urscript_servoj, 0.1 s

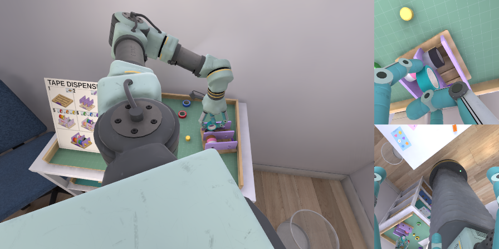R joints 160 56 -124 108 -98 134 2, 334 -332 543, 0 0 -100, -99 11 0, 142, tips 0 -82 147, 71 41 147, -71 41 147. L joints 85 87 -110 116 -124 79 81, 320 471 116, 0 -1 -100, 30 95 -1, 44, tips 0 -28 103, 28 -14 147, -27 -15 147. Torso joints 456. Base. Head 68 51. Camera 52 72 686, 23 58 -78, 93 -37 0
servoj([2.7876, 0.9806, -2.1600, 1.8808, -1.7172, 2.3458, 0.0410]) # right
rq_move(0) # right
set_thumb([0.000, -0.082, 0.147]) # right
set_index([0.071, 0.041, 0.147]) # right
set_middle([-0.071, 0.041, 0.147]) # right
servoj([1.4791, 1.5218, -1.9241, 2.0269, -2.1658, 1.3812, 1.4194]) # left
rq_move(176) # left
set_thumb([0.000, -0.028, 0.103]) # left
set_index([0.028, -0.014, 0.147]) # left
set_middle([-0.027, -0.015, 0.147]) # left
set_torso([0.456])
set_base([0.000, 0.000, 0.0000])
set_head([1.1895, 0.8915])

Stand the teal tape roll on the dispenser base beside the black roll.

servoj([2.7886, 0.9810, -2.1604, 1.8813, -1.7176, 2.3465, 0.0404]) # right
servoj([1.4457, 1.5095, -1.9320, 1.9354, -2.1433, 1.3175, 1.3723]) # left
rq_move(181) # left
set_index([0.025, -0.013, 0.147]) # left
set_middle([-0.025, -0.015, 0.147]) # left
set_base([0.000, 0.000, -0.0001])
